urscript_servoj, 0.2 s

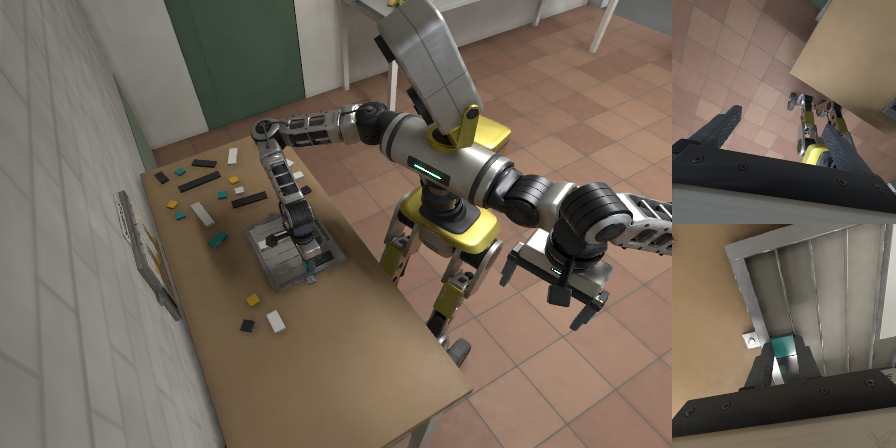R joints 75 55 -90 121 76 -84 86, 357 -197 29, -1 0 -100, -31 -95 0, 29. L joints 170 67 -132 106 -54 115 -143, 301 349 377, 0 0 -100, 0 -100 0, 110. Torso joints 412. Base. Camera 757 368 975, -44 -48 -75, -69 72 -5
servoj([1.3005, 0.9532, -1.5775, 2.1172, 1.3240, -1.4633, 1.4977]) # right
rq_move(188) # right
servoj([2.9648, 1.1643, -2.2988, 1.8569, -0.9429, 2.0092, -2.4966]) # left
rq_move(0) # left
set_torso([0.412])
set_base([0.000, 0.000, 0.0000])

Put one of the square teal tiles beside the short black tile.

rq_move(154) # right
